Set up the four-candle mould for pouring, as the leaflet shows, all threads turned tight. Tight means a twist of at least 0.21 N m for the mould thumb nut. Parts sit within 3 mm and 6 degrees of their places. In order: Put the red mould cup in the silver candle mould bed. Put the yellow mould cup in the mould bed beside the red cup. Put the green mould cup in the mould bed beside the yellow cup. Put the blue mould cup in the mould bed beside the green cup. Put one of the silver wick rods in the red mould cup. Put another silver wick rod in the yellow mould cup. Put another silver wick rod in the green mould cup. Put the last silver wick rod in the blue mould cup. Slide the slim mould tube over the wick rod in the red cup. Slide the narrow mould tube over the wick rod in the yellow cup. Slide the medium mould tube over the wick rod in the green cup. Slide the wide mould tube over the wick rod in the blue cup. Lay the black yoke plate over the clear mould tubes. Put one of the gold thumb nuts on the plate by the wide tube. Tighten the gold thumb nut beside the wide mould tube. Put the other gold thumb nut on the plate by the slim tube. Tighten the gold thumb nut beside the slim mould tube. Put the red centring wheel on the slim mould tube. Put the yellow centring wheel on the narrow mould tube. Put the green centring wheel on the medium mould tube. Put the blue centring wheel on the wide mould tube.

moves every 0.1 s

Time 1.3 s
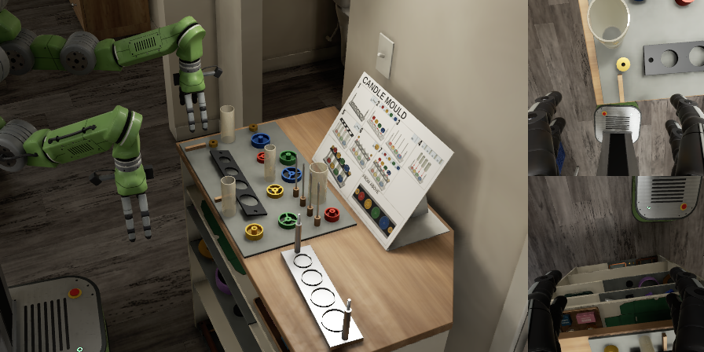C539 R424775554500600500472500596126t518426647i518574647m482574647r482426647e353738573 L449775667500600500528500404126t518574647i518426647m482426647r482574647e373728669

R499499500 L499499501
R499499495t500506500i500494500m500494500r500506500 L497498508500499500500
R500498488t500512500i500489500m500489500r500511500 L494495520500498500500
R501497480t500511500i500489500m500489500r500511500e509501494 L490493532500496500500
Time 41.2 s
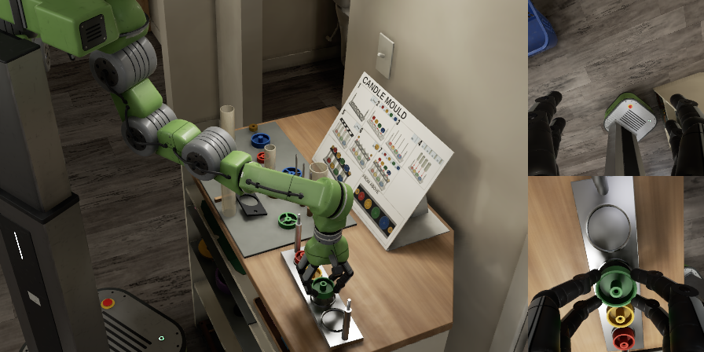C539 R534792514500600500403500477034t518475646i518525646m482526646r482474646e469731555 L326768743500600500600500503126t518574647i518426647m482426647r482574647e337732672

R498499500
hold
hold
hold
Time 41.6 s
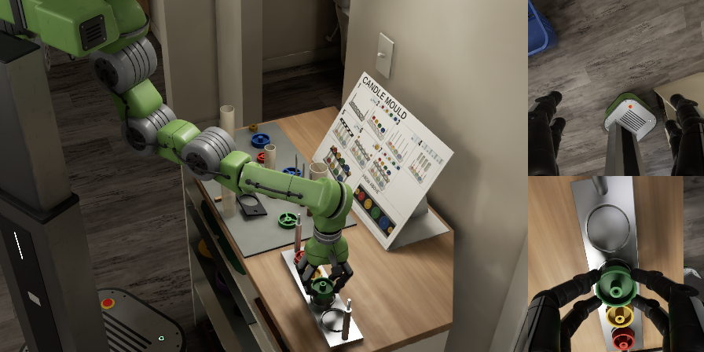C539 R534792514500600500403500477034t518475646i518525646m482526646r482474646e469731555 L326768743500600500600500503126t518574647i518426647m482426647r482574647e337732672

R500506500500500499500
R501513500
R500514500
R500510500
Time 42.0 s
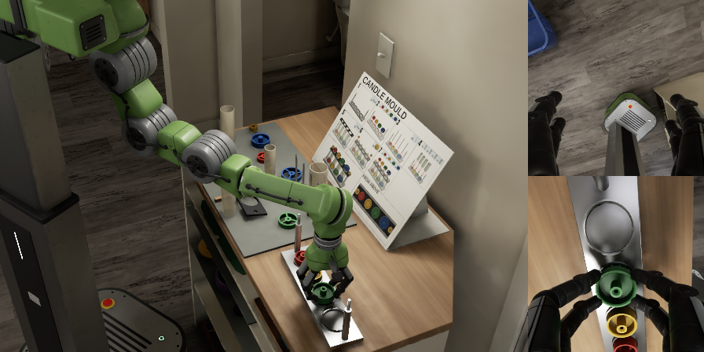C539 R535797514500600500403500477034t518475646i518525646m482526646r482474646e469733555 L326768743500600500600500503126t518574647i518426647m482426647r482574647e337732672

R499506500
R499501500500500499500
hold
hold
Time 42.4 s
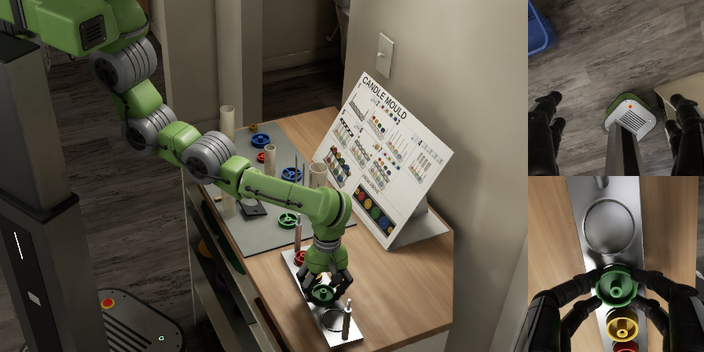C539 R535798514501600500403501477034t519475646i518525646m482526646r482474646e469734555 L326768743500600500600500503126t518574647i518426647m482426647r482574647e337732672

Rt500506498i501491498m501490497r501510497
Rt500502499i500497499m500497499r500503499
Rt500499500i500501500m500501500r500499500
Rt500499500i500501500m500501500r500499500
Rt500498500i500501500m500501500r500499500
Rt500498500i500502500m500502500r500498500
Rt500494500i500506500m500506500r500494500
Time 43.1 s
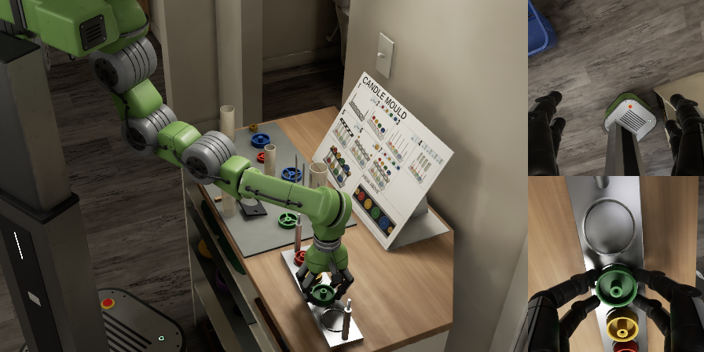C539 R535798514501600500403501477040t519472646i518528646m482529646r482471646e469734555 L326768743500600500600500503126t518574647i518426647m482426647r482574647e337732672

Rt500491500i500510500m500509500r500491500
Ri500507500m500507500
hold
R499497501500501500500i500501501
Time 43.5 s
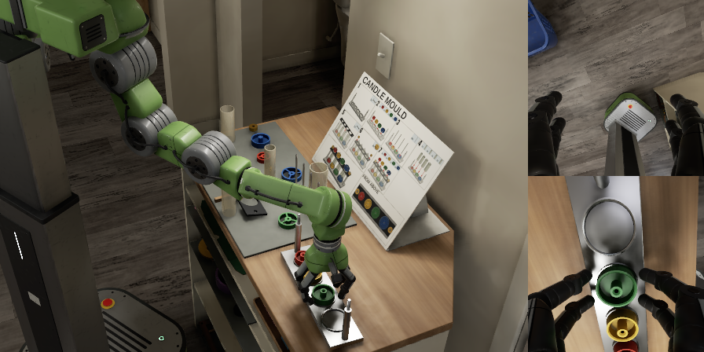C539 R535798514501600500403501477056t519464646i518536646m482536646r482463646e469734555 L326768743500600500600500503126t518574647i518426647m482426647r482574647e337732672

R498486504500506500500t500499501
R498474510500512500500
R501467521501517501500
R505465532501520501500
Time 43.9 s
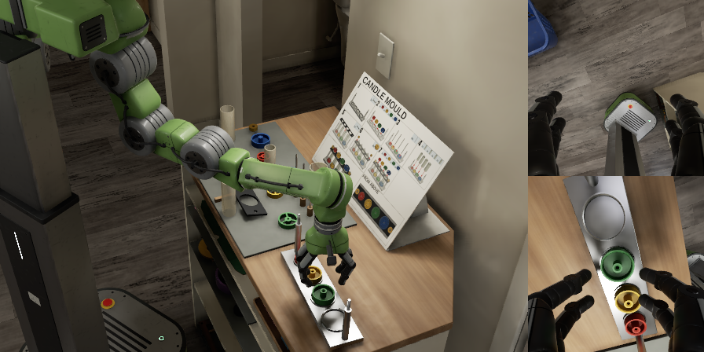C539 R535787520501600500400501496057t519463647i518536647m482537646r482463646e468732558 L326768743500600500600500503126t518574647i518426647m482426647r482574647e337732672

R509465541501521501500
R510466546501522501500
R510467549501524501500
R508469552501524501500
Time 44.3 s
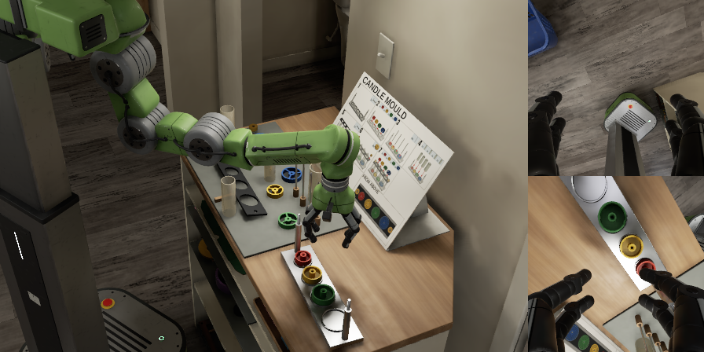C539 R539774540500600500404500529057t519463647i518536647m482537646r482463646e469728566 L326768743500600500600500503126t518574647i518426647m482426647r482574647e337732672

R507470555501524501500
R505473556501525501500
R503476558501525500500
R500479559501525500500
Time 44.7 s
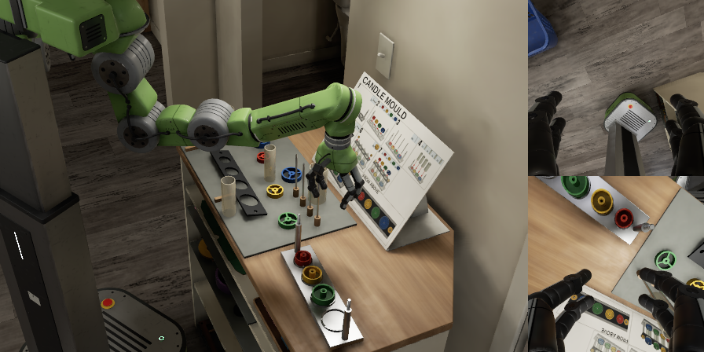C539 R542763563501600500420501560057t519463647i518536647m482537646r482463646e470725576 L326768743500600500600500503126t518574647i518426647m482426647r482574647e337732672

R498484560502525501500
R497489561501525501500
R495495561501524501500
R493499561501524500500
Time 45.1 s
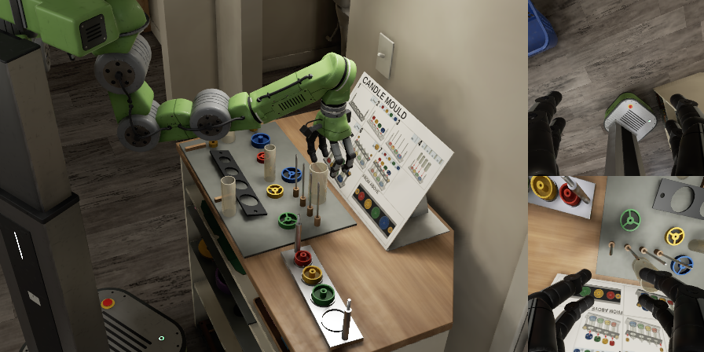C539 R540759589501600501447500585057t519463647i518536647m482537646r482463646e469725586 L326768743500600500600500503126t518574647i518426647m482426647r482574647e337732672

R491502559501525500500
R488505558501525501500
R485506557501525500500e489495522 Le500501500
R482508556500525500500e487497520
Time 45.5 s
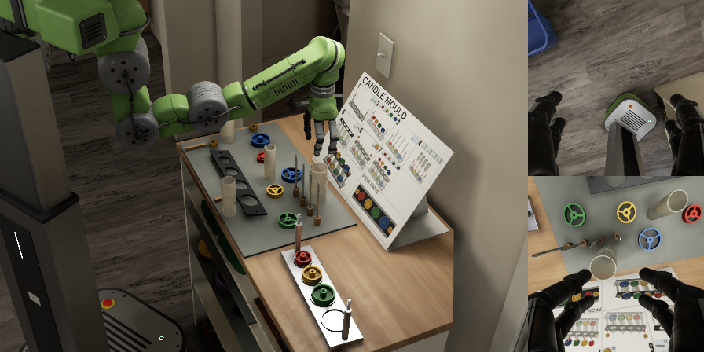C539 R535761614501600500480500598057t519463647i518536647m482537646r482463646e465725595 L326768743500600500600500503126t518574647i518426647m482426647r482574647e337732672

R478509554501525500500e488505519
R474513552501526500500e487512518 Le500498500
R471514550501526500500e485511517
R470517548501525501500e485511516
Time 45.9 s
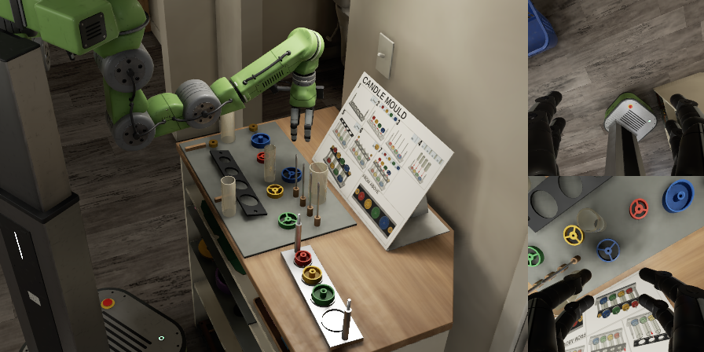C539 R524767636501600500517500598057t519463647i518536647m482537646r482463646e459728603 L326768743500600500600500503126t518574647i518426647m482426647r482574647e337732672

R468520546501525501500e484512514
R467522545501525500500e485514514
R467523543501525500500
R468525541501524500500
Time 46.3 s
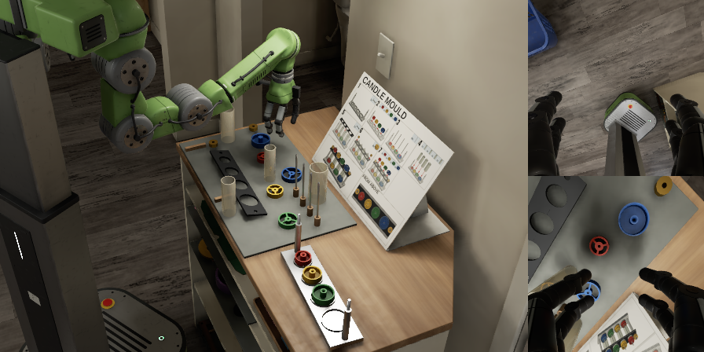C539 R511777655501600500551500586057t519463647i518536647m482537646r482463646e453735609 L326768743500600500600500503126t518574647i518426647m482426647r482574647e337732672

R468526539501523500500
R470525536501522501500
R474522532501520501500
R479519526501516500500
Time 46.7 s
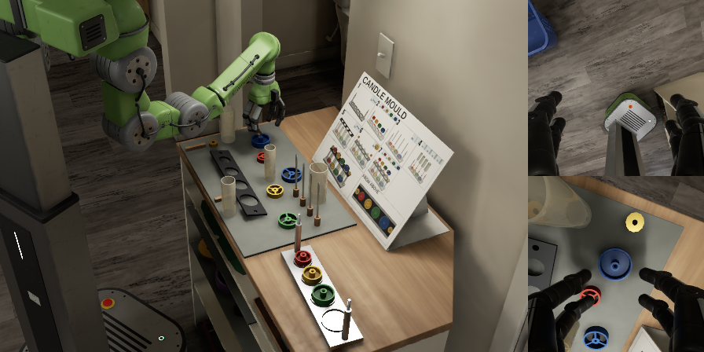C539 R499787670500600499574500567057t519463647i518536647m482537646r482463646e449744615 L326768743500600500600500503126t518574647i518426647m482426647r482574647e337732672

R487511514501510500500
R495503504
hold
hold
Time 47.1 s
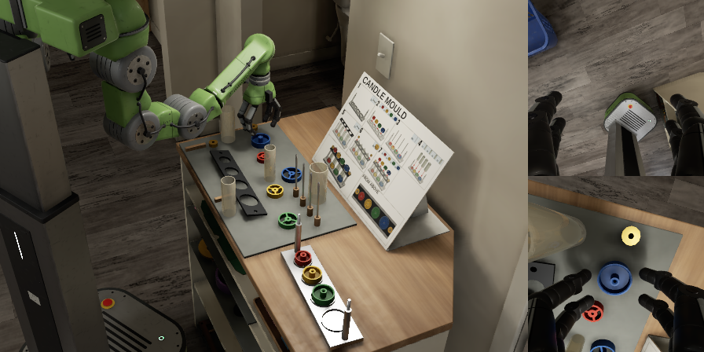C539 R497789673500600500578500562057t519463647i518536647m482537646r482463646e448746617 L326768743500600500600500503126t518574647i518426647m482426647r482574647e337732672

hold
hold
R501500498
hold
R501500498
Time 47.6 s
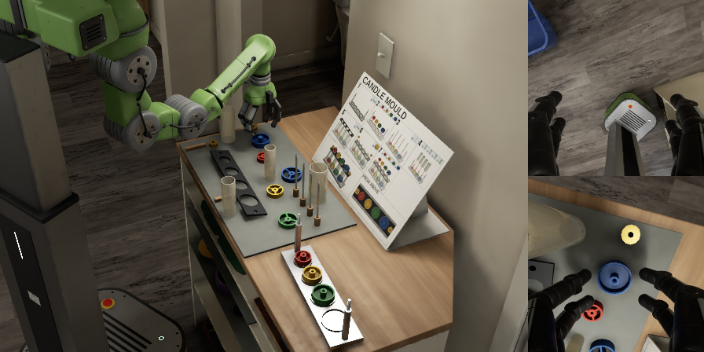C539 R497789673500600500578500562057t519463647i518536647m482537646r482463646e448746617 L326768743500600500600500503126t518574647i518426647m482426647r482574647e337732672

R500500499
hold
hold
R500511496
R501521494
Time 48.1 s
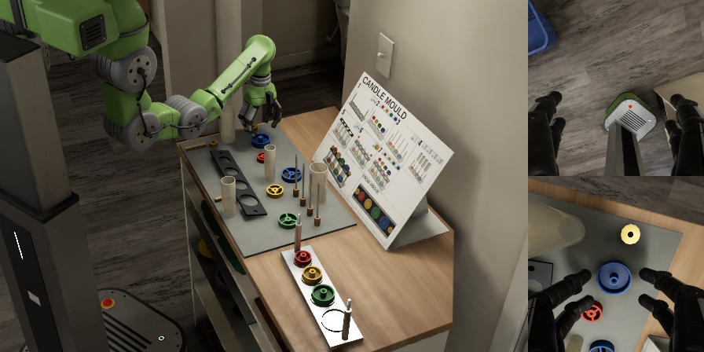C539 R497791672500600500578500562057t519463647i518536647m482537646r482463646e448747616 L326768743500600500600500503126t518574647i518426647m482426647r482574647e337732672

R500524494e497509495
R500519497
R500511498
R500503499
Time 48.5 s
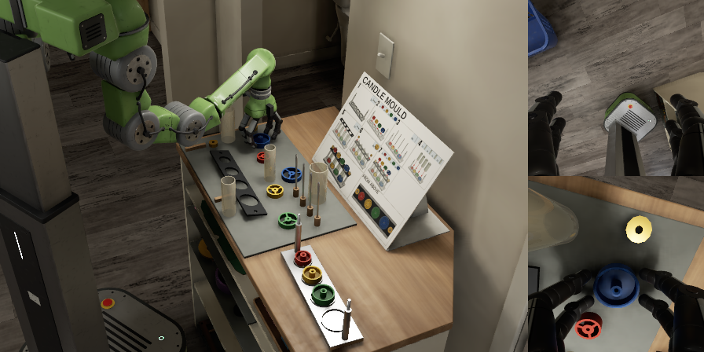C539 R497799671500600500578500562057t519463647i518536647m482537646r482463646e447751615 L326768743500600500600500503126t518574647i518426647m482426647r482574647e337732672

hold
hold
Rt500506500i500494500m500495501r500505501
Rt500511500i500489500m500489501r500511501
Rt500512499i500489499m500488500r500512500
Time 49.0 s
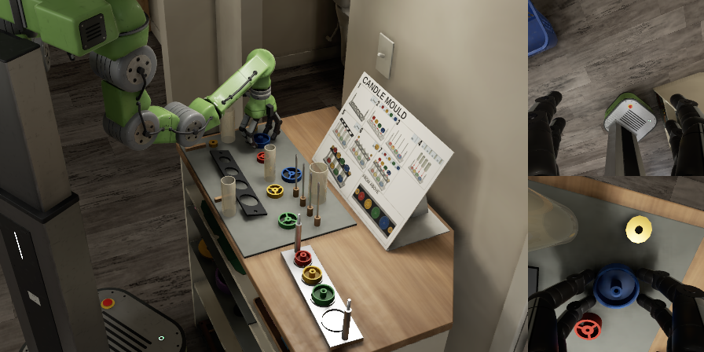C539 R497799671500600500578500562047t519469647i518531647m482532647r482468647e447751615 L326768743500600500600500503126t518574647i518426647m482426647r482574647e337732672

Rt500504499i500494499m500494499r500505499
Rt500506498i500489497m500490497r500509497
Rt500510497i500484495m500484495r500514496
R500491498t500511497i500485496m500485496
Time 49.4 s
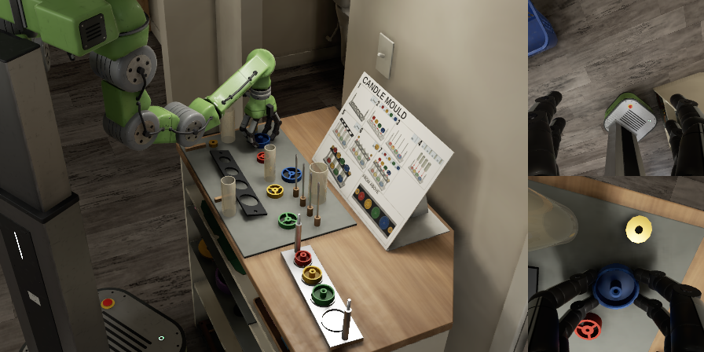C539 R497799671500600500578500562042t519471647i518528646m482529646r482470646e447751615 L326768743500600500600500503126t518574647i518426647m482426647r482574647e337732672

R501477497m500486496
R508465490500499500500r500514496
R518460477
R527462465
